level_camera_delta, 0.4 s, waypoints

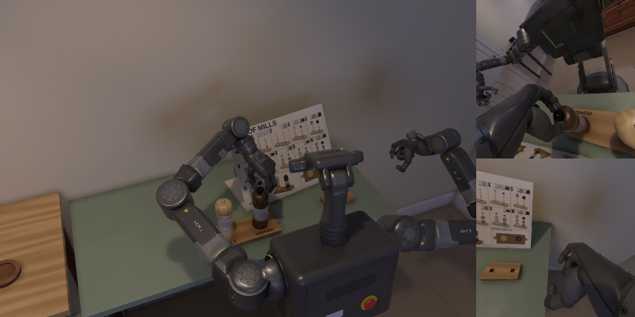R 536 989 1175, -39 92 -3, -6 0 100, 29, tips 16 17 107, 16 77 107, 6 43 74, -10 40 66, -21 40 59. L 54 972 1040, 0 100 -1, -82 0 57, 26, tips 15 -26 124, 23 -68 125, 6 -67 125, -10 -40 65, -21 -39 59. Base. Camera 1164, -1 63 78, 100 2 0

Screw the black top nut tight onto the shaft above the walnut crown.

R500500500500500500500t500500500i500500500m500500499r500500500l500500500 L500500500501415501503t500501501i500499500m501498501r499500500l500500500 B500500500
